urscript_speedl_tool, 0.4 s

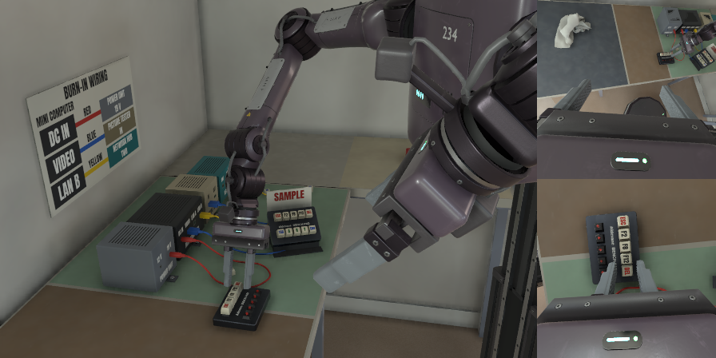R -84 644 954, -10 91 -40, -97 0 25, 32. L 71 237 420, -53 73 43, 49 -16 86, 110. Base. Camera 687, -1 40 92, 100 3 0

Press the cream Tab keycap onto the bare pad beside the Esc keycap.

speedl(in_tool([0.001, 0.015, -0.076, -0.11, -0.08, 0.12]), a=5) # right
rq_move(182) # right
speedl(in_tool([0.001, 0.000, 0.001, 0.00, 0.00, 0.00]), a=5) # left
rq_move(0) # left
set_base([0.000, 0.000, 0.000])
